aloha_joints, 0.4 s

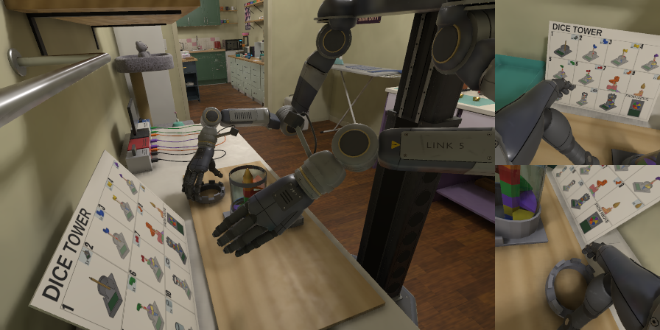R joints 31 29 -31 70 47 -75 -48, 533 -180 42, -10 9 -99, 70 71 0, 96, tips 15 -30 113, 21 120 114, 4 121 116, -12 121 113, -29 119 91. L joints 72 67 -108 111 25 -41 104, 515 178 181, 28 -58 -77, -90 -44 1, 96, tips 15 24 117, 21 -117 117, 4 -118 119, -13 -118 115, -28 -113 96. Torso joints 631. Base. Camera 628 560 502, -27 -85 -46, -95 32 -4
[1.252, 1.174, -1.886, 1.941, 0.431, -0.721, 1.822, 1.00, 0.015, 0.024, 0.117, 0.021, -0.117, 0.117, 0.004, -0.118, 0.119, -0.013, -0.118, 0.115, -0.028, -0.113, 0.096, 0.548, 0.501, -0.545, 1.229, 0.815, -1.315, -0.829, 1.00, 0.015, -0.030, 0.113, 0.021, 0.120, 0.114, 0.004, 0.121, 0.116, -0.012, 0.121, 0.113, -0.029, 0.119, 0.091, 0.631, 0.000, 0.000, 0.000]

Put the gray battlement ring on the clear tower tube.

[1.252, 1.174, -1.886, 1.941, 0.431, -0.720, 1.822, 1.00, 0.015, 0.023, 0.117, 0.021, -0.117, 0.117, 0.004, -0.118, 0.119, -0.012, -0.118, 0.115, -0.028, -0.114, 0.094, 0.543, 0.489, -0.544, 1.193, 0.818, -1.278, -0.859, 1.00, 0.015, -0.025, 0.116, 0.021, 0.114, 0.120, 0.004, 0.113, 0.122, -0.012, 0.113, 0.118, -0.028, 0.113, 0.096, 0.631, 0.000, 0.000, 0.000]
